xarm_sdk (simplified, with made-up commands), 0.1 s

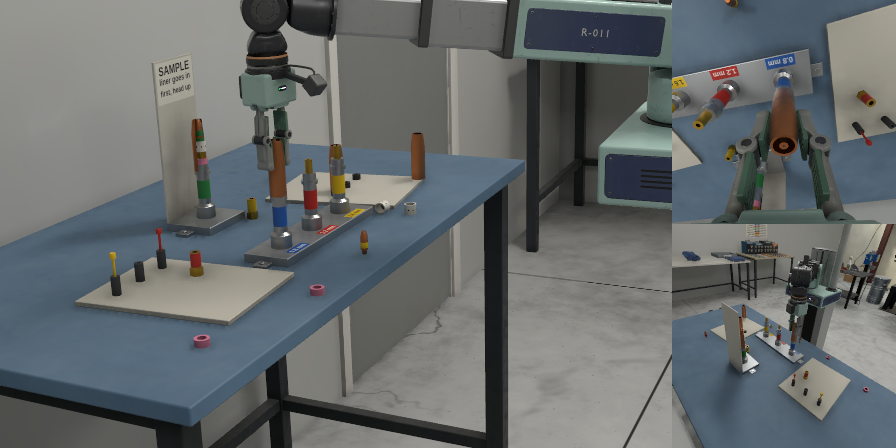R 614 365 998, 0 0 -100, 18 98 0, 26. Camera -205 1782 1388, 43 -85 -29, -90 -44 -5
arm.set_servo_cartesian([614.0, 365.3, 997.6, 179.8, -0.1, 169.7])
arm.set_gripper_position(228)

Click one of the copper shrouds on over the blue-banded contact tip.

arm.set_servo_cartesian([614.0, 365.3, 1001.6, 179.8, -0.1, 170.2])
arm.set_gripper_position(336)
